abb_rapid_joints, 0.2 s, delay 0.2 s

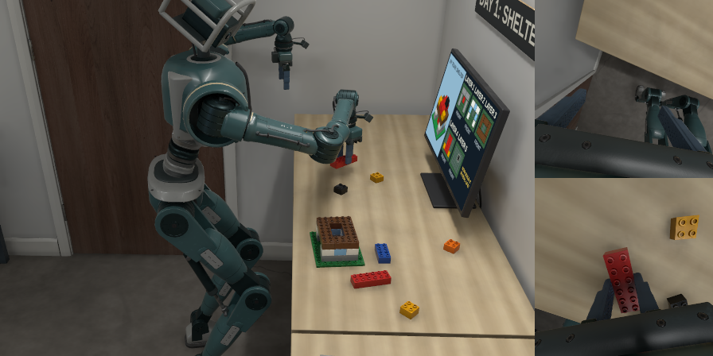R joints 72 10 -77 81 -109 96 39, 476 6 57, 0 0 -100, 49 -87 0, 31. L joints 100 89 -83 120 99 -104 33, 332 399 201, 1 0 -100, 0 -100 0, 110. Torso joints 351. Base. Camera 3 -1720 934, 11 87 -47, 99 -13 -1
T_ROB_R: MoveAbsJ [72.4,10.1,-77.2,81.2,-108.9,96.4,38.9], vmax, fine, tool0;
T_ROB_R: g_MoveTo 30.5;
T_ROB_L: MoveAbsJ [99.8,88.7,-83.1,120.4,98.5,-104.0,32.7], vmax, fine, tool0;
T_ROB_L: g_MoveTo 110.0;
Set_torso [351.2];
Set_base [0.0,0.0,0.0];

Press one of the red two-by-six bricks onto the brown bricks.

T_ROB_R: MoveAbsJ [70.9,27.0,-74.2,98.7,-106.0,99.1,45.0], vmax, fine, tool0;
T_ROB_R: g_MoveTo 0.0;
Set_base [-0.1,0.0,0.0];
